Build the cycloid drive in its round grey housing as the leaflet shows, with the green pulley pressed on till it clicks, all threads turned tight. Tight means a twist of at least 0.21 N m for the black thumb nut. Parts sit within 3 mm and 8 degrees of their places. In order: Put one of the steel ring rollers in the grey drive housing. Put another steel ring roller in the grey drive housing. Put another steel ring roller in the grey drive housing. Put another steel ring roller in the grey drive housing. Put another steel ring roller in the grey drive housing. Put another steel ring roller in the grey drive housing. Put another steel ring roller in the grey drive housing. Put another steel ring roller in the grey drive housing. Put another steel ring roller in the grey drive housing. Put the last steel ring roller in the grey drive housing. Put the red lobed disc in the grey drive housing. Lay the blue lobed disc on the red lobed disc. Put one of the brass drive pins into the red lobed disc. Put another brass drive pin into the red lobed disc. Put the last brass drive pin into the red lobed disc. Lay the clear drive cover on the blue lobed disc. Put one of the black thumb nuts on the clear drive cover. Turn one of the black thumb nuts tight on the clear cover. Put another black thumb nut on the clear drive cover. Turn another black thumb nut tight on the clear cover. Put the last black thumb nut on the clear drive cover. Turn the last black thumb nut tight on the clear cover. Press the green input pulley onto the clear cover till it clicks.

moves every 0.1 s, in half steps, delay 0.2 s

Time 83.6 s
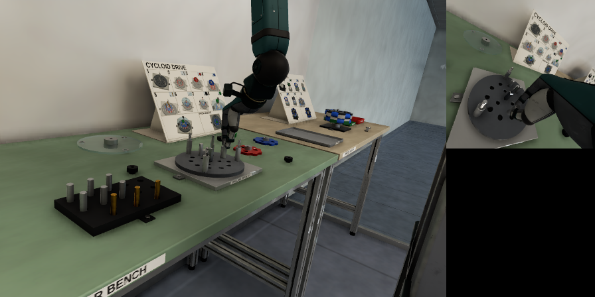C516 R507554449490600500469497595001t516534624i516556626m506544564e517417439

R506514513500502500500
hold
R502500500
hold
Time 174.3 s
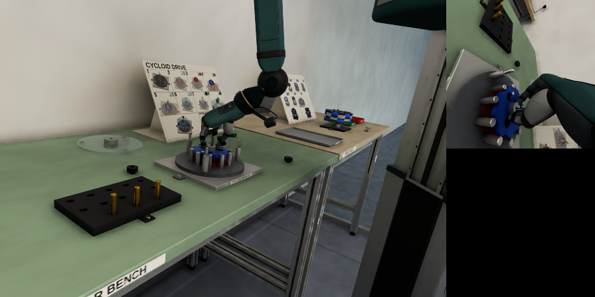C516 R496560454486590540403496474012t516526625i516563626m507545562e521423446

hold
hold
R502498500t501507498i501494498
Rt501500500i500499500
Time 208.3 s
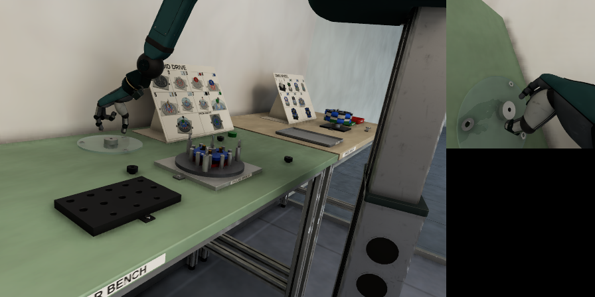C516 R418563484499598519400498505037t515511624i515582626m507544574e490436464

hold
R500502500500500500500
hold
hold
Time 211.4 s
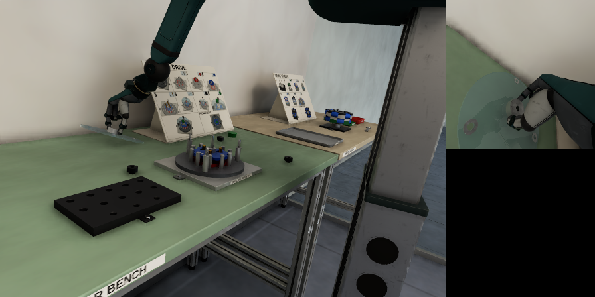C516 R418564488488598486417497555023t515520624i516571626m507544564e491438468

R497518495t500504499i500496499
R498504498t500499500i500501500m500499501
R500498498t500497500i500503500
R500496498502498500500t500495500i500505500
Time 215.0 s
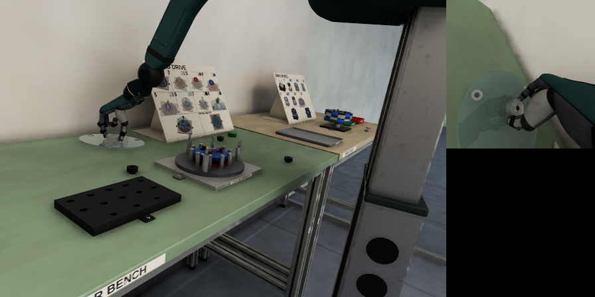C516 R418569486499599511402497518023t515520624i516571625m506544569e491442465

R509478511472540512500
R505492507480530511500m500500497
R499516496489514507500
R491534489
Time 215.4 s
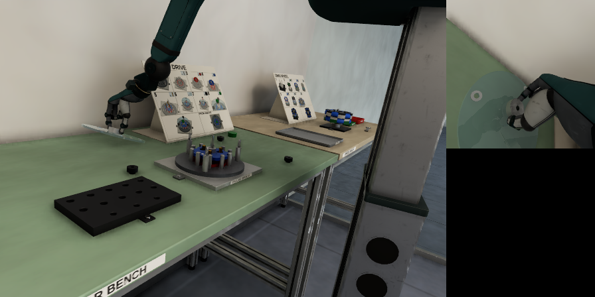C516 R419563488488598487416497554023t515520624i516571625m506544565e491435468

R492538487500498500500m500501499
R495532491500498500500t501513498i501488498
R499518496t500504499i500496499m501500500
Rt500499500i500501500m500499501
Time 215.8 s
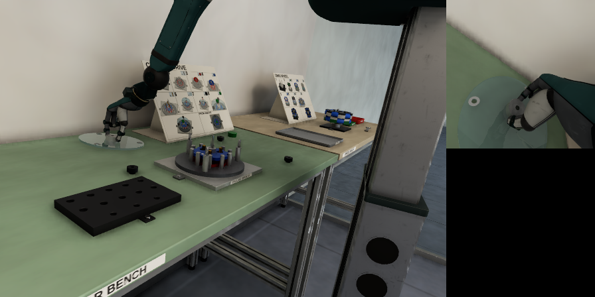C516 R418569486486598484418497556023t515520624i516571625m506544563e492442467

R500498500t500497500i500503500
R500496500t500495500i500505500
R500494500t501491500i500509500m500499505
R500494500t501494500m500500506
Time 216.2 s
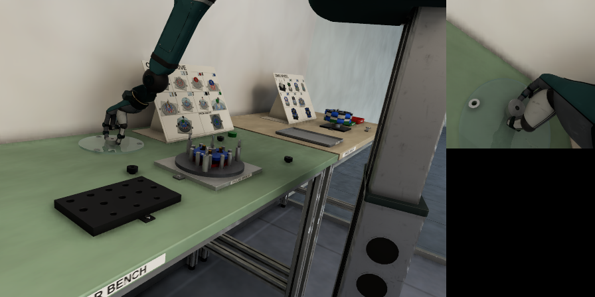C516 R418571486486598484417497556027t514517624i515574625m506544564e493445466

Rm500500506
Rm500500505
Rm500500504
Rm500500503
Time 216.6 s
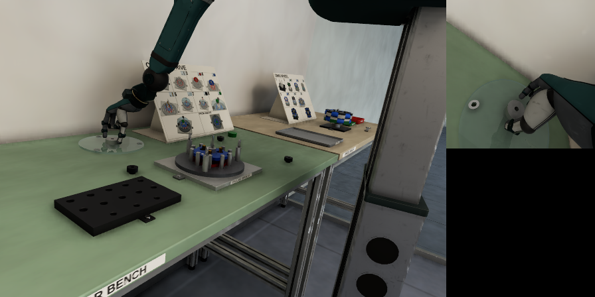C516 R418570486486598484417497556037t515511624i515582625m506543570e492444466

Rt500501500
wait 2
R502504498t500503500i500497500
R504510499t500507500i500493500m500500498
Rt500504500i500495500m500500501
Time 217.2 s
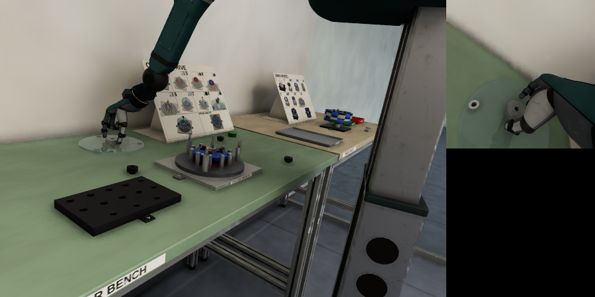C516 R417570486486598484417497556036t515511624i515582625m506543574e492444466

Rt500504500i500495500m500500501
Rt500504500i500495500
Ri500495500
Rt500504500i500499500
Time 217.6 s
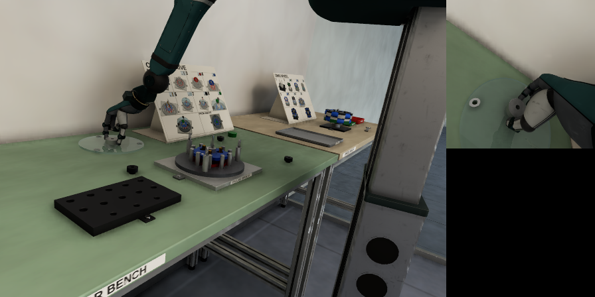C516 R418572485486598484417497556027t515517624i515575625m506543574e493445466

Rt500504500i500501500
Ri500495499
Rt500508498i501488498m500500497
Rt501514497i502483496
R500498500t501515497i502483497m500500497
R502484500m500500497
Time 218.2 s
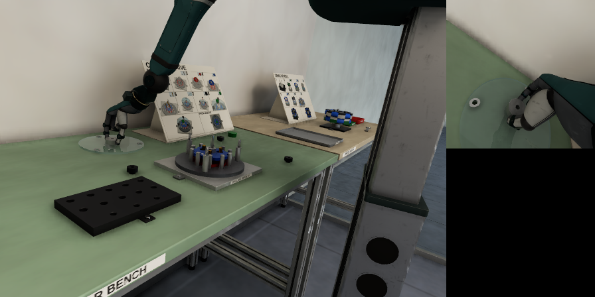C516 R418572485486598484417497556023t515520625i515573625m506543574e493445466

R506468499t501516497m500500497
R527450492m500500497
R555438481m500500497
R572436474
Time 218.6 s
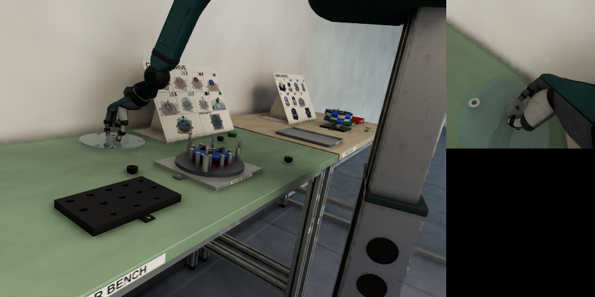C516 R419567485486598484417497556022t515520624i516572626m506543569e492441467

R581440471m500500497
R585446469
R587452468m500500497
R590458464
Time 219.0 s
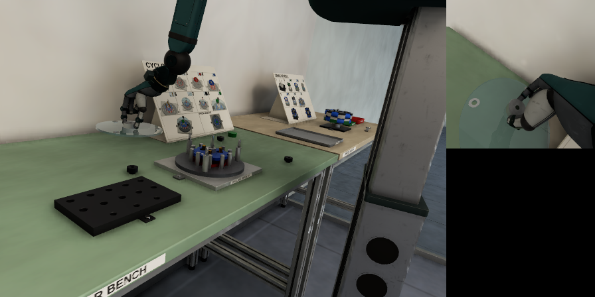C516 R435554480486598485417497556022t515520624i516572626m506544566e490422467

R592462462
R592470460m500502499
R594478461
R594488461500498498500
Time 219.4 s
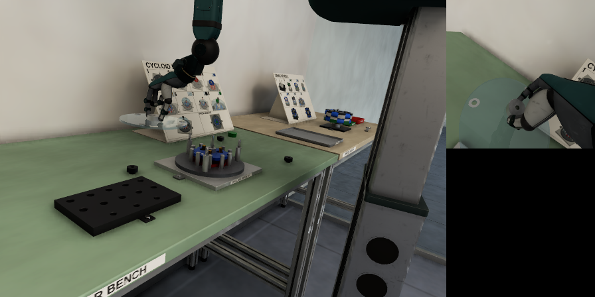C516 R455545473486598484417497556022t515520624i516572626m506544563e491409467

R595494459
R597498457500498500500
R597500457500498500500
R592500460
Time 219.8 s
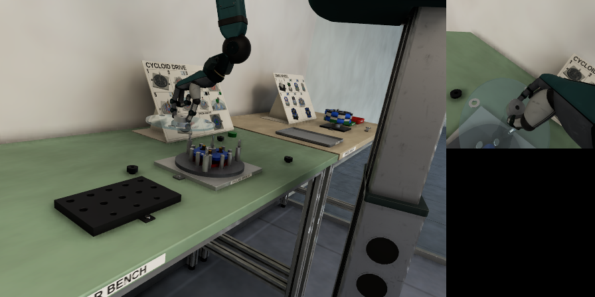C516 R476543464486598484417497555023t515520624i516572626m506545563e492406466

R584502463500498500500
R558510474
R530518486500498498500
R511514495
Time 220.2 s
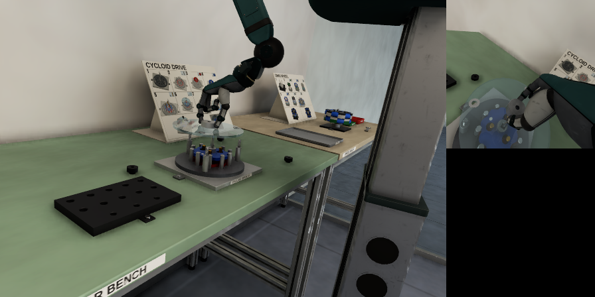C516 R493543457486598484416497554023t515520624i515572626m506545563e490414465

hold
hold
hold
hold
R498502498500498500500
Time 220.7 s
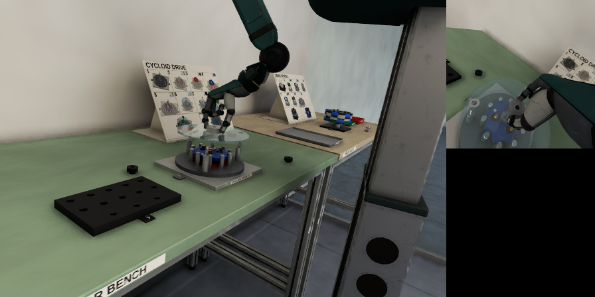C516 R497546456487598484415497553023t515520624i516572626m506545563e489419465

R498504498502496500500
R498510500
R500516500
R500516500
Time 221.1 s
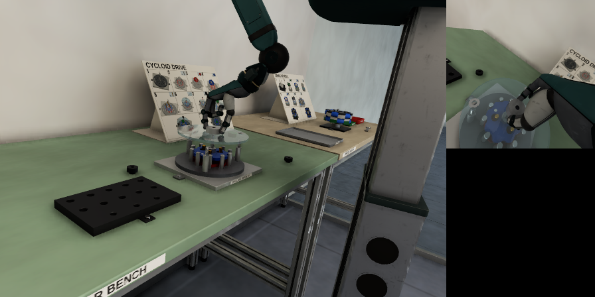C516 R497547455487598485415497552023t515520624i516572626m506545563e489419464

R500514500
R500512500
R500510500
R500506500
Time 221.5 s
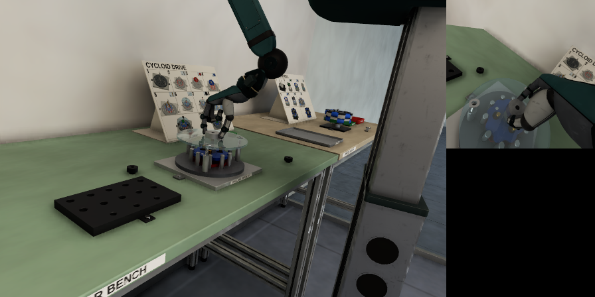C516 R497550455487598485414497552023t515520624i516572626m506545563e489423464

hold
hold
R500506500
R500512500t503516497
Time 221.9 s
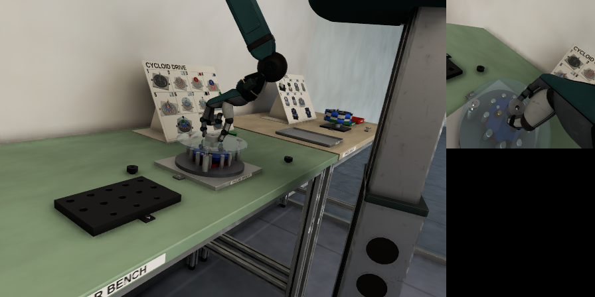C516 R497552455487598485414497552023t515520624i515572626m506545563e489425464

R500516500
R500514500
R500508500
hold
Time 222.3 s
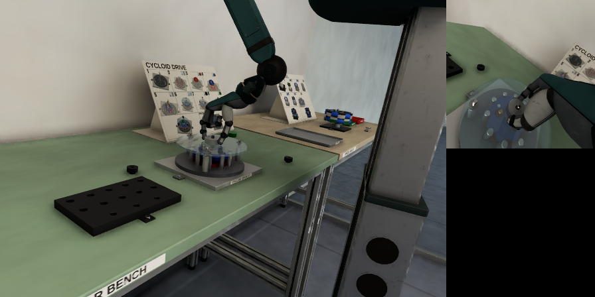C516 R497554455487598485414497552023t515520624i515572626m506545563e489427464

hold
R502500500t502512498i501488497
Rt500504499i500496499
R502498498t500499500i500501500
R502494498t500499500i500501500
R502484500t500497500i500502500
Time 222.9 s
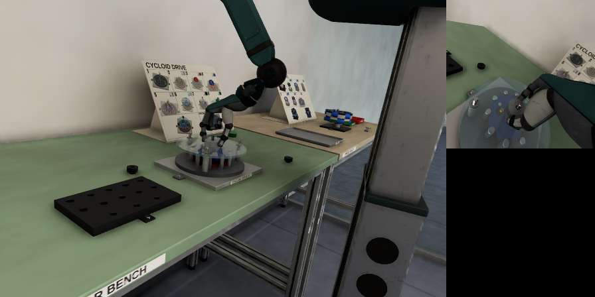C516 R497556455487598485414497552024t515520624i515573626m506545563e489428464

R501474504
R503466521500506500500t500499500
R504464541500516500500m500499505
R505480563500522500500t500501500m500498507
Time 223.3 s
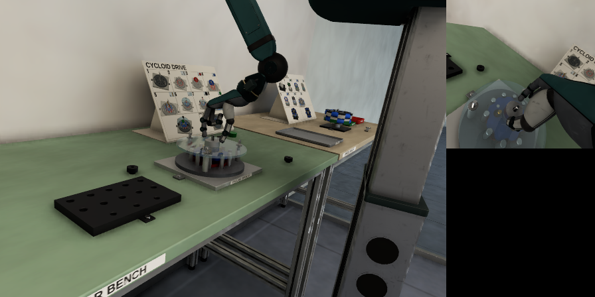C516 R497552455487598485415497552027t515518624i515575626m506545563e489425464

R508498572500526500500m500498507
R506510555500520500500t500501500m500500506
R504514531500510498500m500500505
R502510512
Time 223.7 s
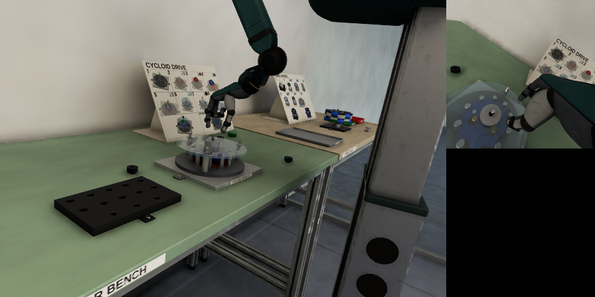C516 R498548467485598487423497564026t515518624i515575626m506543569e494419476

R501504506
hold
hold
hold
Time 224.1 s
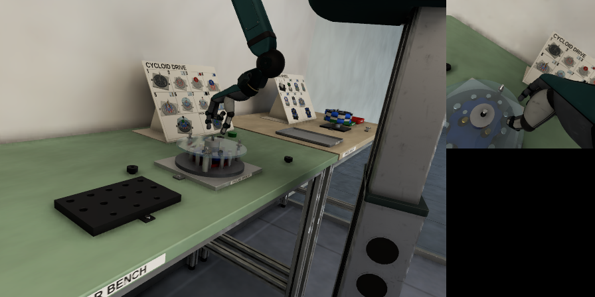C516 R498550471485598488426497567026t515518624i515575626m506543574e496420480

Rt500497501i501504501m500500505
Rt500488501i503514501m499505522
Rt500477500i505524500m498527543
Rt500474498i506523498m499552543
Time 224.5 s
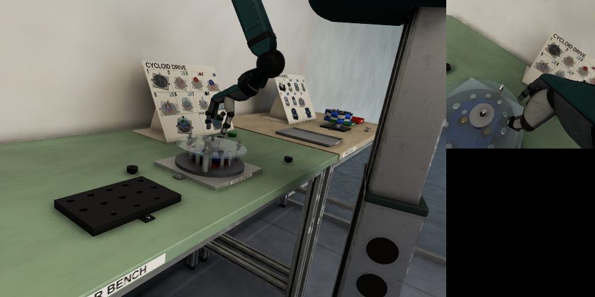C516 R499550471485598488426497567027t515518625i515576626m506543575e496420480

Rt500481497i506515497m499555526
Ri504507498m502537507
Rm502517500
Rt500499500
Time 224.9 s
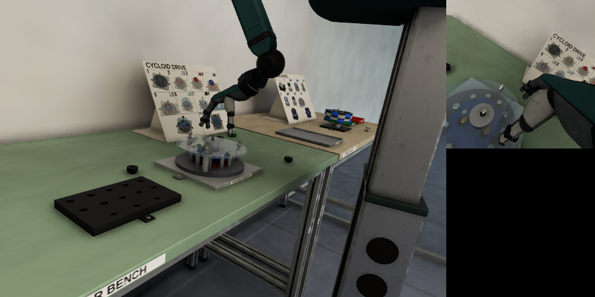C516 R499550471485598488426497567095t515490623i523604625m504596626e496420480

hold
hold
R500500502t500503501i500499501m500499500
R500502512502502500500t500512501i500484501m500488500
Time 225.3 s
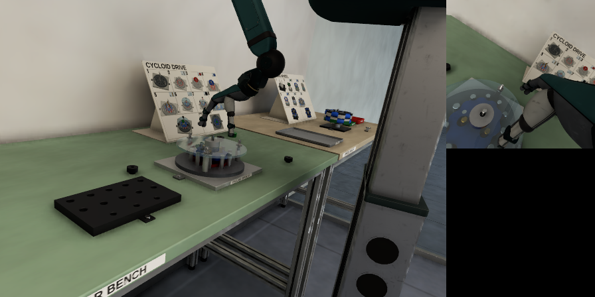C516 R499550471485598488426497567096t515488623i524606624m506606625e496420480

R502506529504504499500i500485501
R505512553507504495500t500513500i500489500m500488500
R506516575509506491500t500511500i500491500m500488500
R506518588512506489500t500513500i500489500m500488500
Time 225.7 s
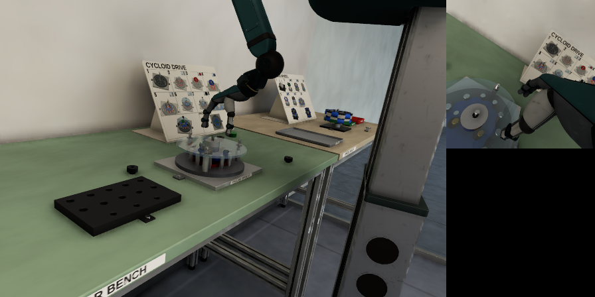C516 R499551474485598489427497568082t515498625i524592626m506597625e497421482

R507518594512504489500t500513500i500490500m500488500
R507518598512504487500t500506500m500492500
R509518598512502487500t500503500i500499500m500498500
R509518598512500487500t500502500i500496500m500496500
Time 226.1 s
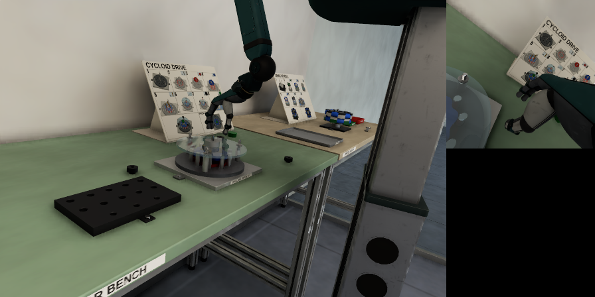C516 R500555495493600498430496571051t515514624i524580626m506581626e505420494

R509518596510500487500t500503500m500496500
R509518596510498487500t499500500i500499500m500499500
R509518596510496487500t500506499i500497499m500497499
R509520592510496487500t500502500i500499500m500499500
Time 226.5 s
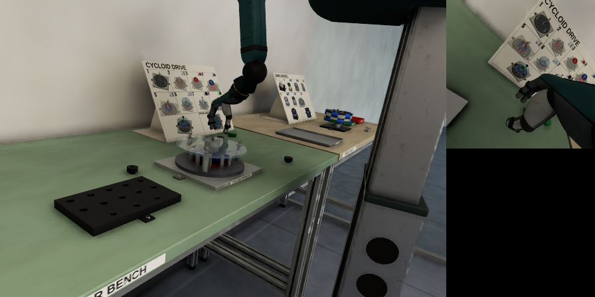C516 R501560516503600506429498571044t515517624i524576626m506576626e514420503

R509520582508496489500t500504500i500497500m500497500
R505522553505496493500t500499500i500499500m501500500
R503522525503498496500i500501500m501500500
R503516506t500499500i500501500m500501500
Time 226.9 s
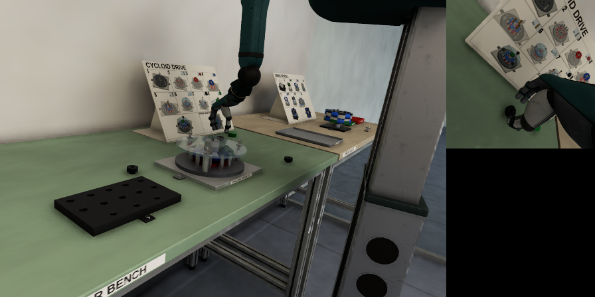C516 R503564535511599512427500568039t515520624i524574626m506574625e521423509

hold
hold
hold
hold
R500512500t500503500i500498500m500499500
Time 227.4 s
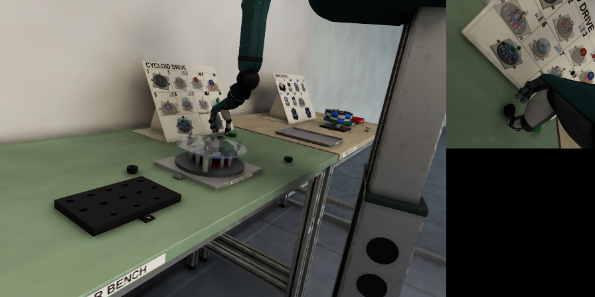C516 R503567536512598513427500568041t515519624i524575625m506575625e523426510

R502524500t501507499i500496499m500497499
R502528500t500501500i500499500m500499500
R500524500t500498500i500501500
R500514498
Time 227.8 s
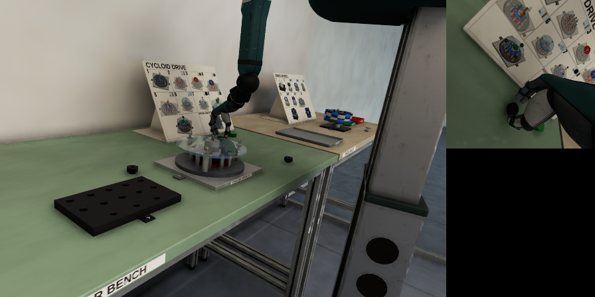C516 R503570536512598513427500568035t516523624i524572625m506573625e523429510

R500504500
hold
Rt500504500i500495500m500495500
hold
Ri500495500m500495500
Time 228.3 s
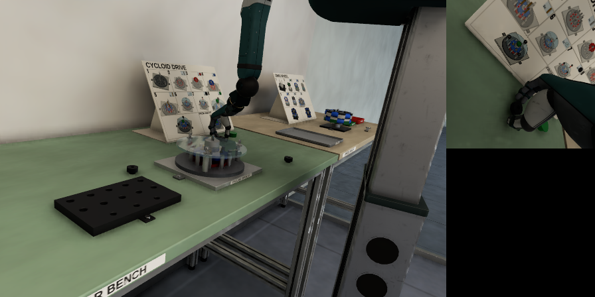C516 R503573536512598513427500568039t515520624i524574625m506574625e523432510

Rt500503500i500495500m500495500
Rt500503500i500495500m500495500
Rt500503500i500495500m500495500
Rt500503500i500495500m500495500
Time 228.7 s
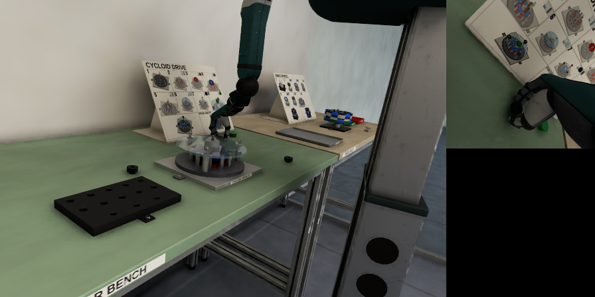C516 R503573536512598513427500568028t515524624i524567625m506568625e523432509

Rt500501500i500495500m500495500
Ri500499500m500499500
Rt500507498i499498499m500498498
Rt501513497i499497498m500496497
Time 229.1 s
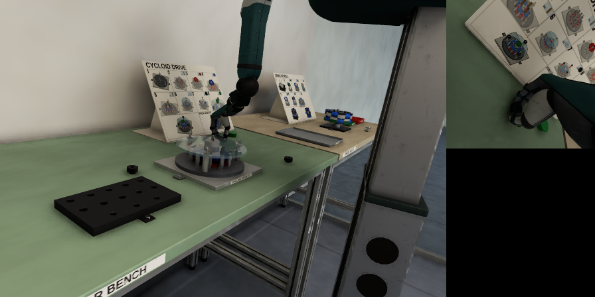C516 R503573536512598513427500568022t515526624i524563626m506563626e523432509

Rt501514497i499495498m500495498
R500498500i499494498m499494498
R498484498
R495468489500498500500
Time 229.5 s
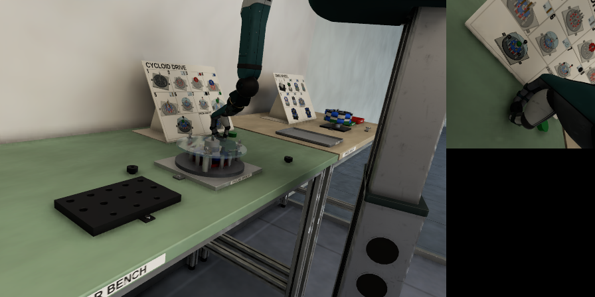C516 R503573536512598513427500568020t516528624i524562625m507563625e523432509

R486462458500490500500
R474464424500482500500
R465466404500478500500
R462468398500476500500
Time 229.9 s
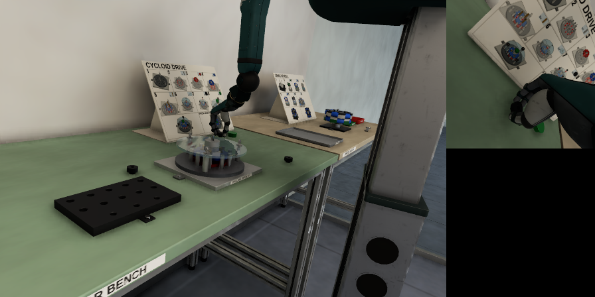C516 R503568534511598513426500567020t516528624i524562625m506563625e521427508

R464470396498474500500
R462472396498472500500
R462472394500472500500
R460470394500470500500
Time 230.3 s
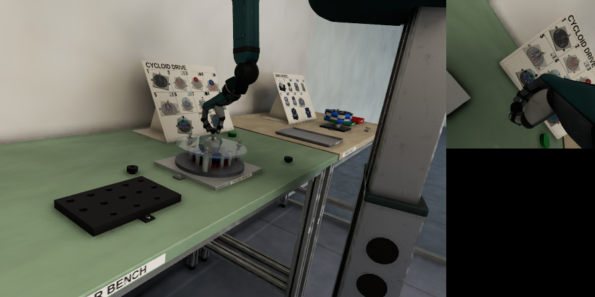C516 R495560511509598515414500551020t516528624i524562625m506563625e510420499

R460470394498470500500
R462472394498470500500
R464472396500468502500
R465474402500470502500
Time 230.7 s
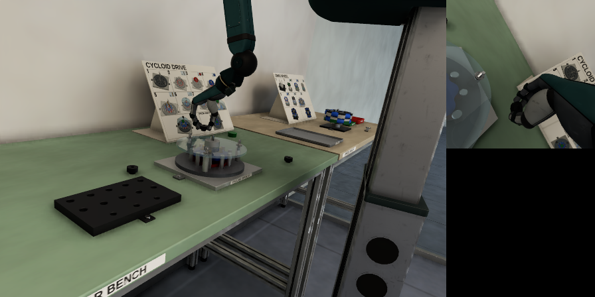C516 R488554492506598517406500534020t516528624i524562625m506563625e498414484

R474490428498478500500
R486508458498488500500
R492510483
R497504494t499511497
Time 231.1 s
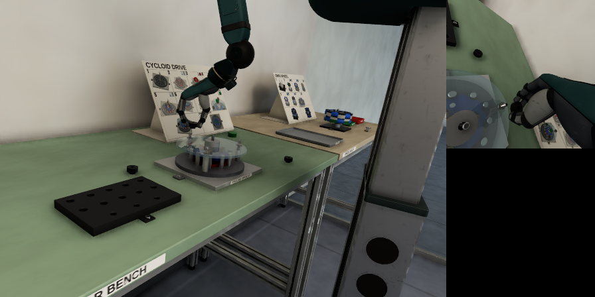C516 R481549470502598518401500511020t516528624i524562625m506563625e491410468

hold
hold
hold
hold
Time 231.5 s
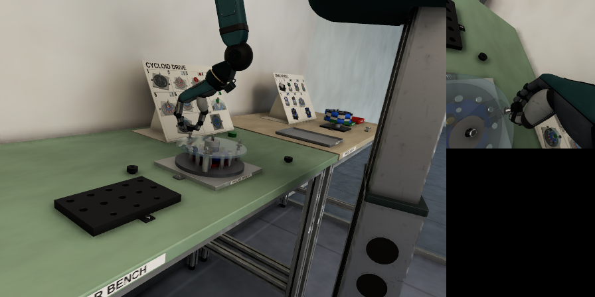C516 R480550468501598517400500509019t515528624i524562625m506563625e490411466

R500510500
R500518498
R500518500
R500516500
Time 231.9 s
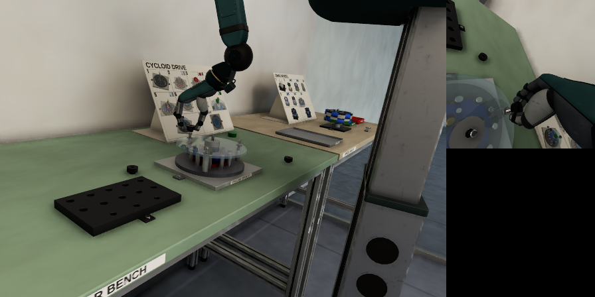C516 R480551467501598517400500509019t514528624i524562625m506563625e490412465

hold
R500502500
Rt502512497
hold
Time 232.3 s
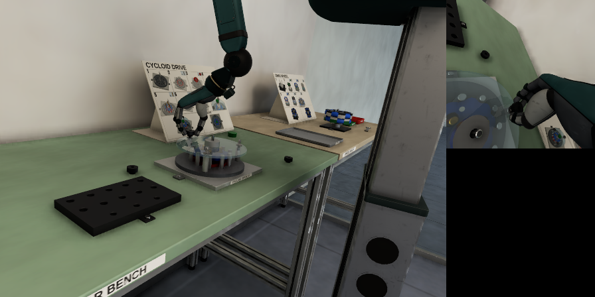C516 R480554467501599517400500509019t514528624i524561625m506563625e490415466

Rt501509498i500497499m500495498
Rt500503500i500499500m500498500
Rt500499500i500501500m500501500
Rt500497500i500503500m500503500
Rt500497500i500504500m500504500
hold
Rt501500500i500503500m500503500
Ri500503500
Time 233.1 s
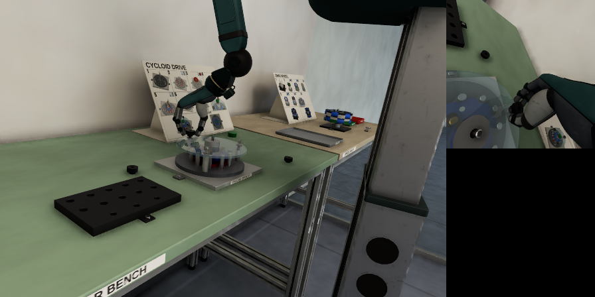C516 R480554467501598517400500509025t514525624i524564625m506566625e490416466

R502500500502498500500
R510500499510488499500m501501500
R520498503516480498500i500501500
R523498523512492498500
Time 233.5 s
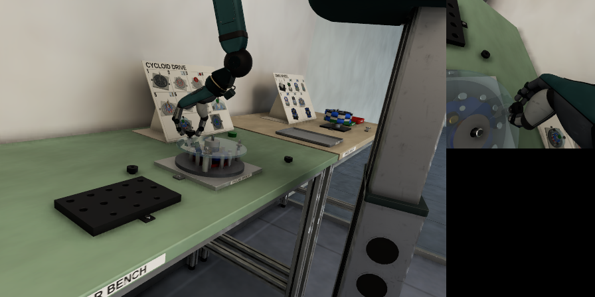C516 R480554467501598518400500508029t515525624i524568625m506569625e490416466

R514500544504508499500
R478502529500504500500
R444500498500492500500i499493499
R459500472500488500500i499498500
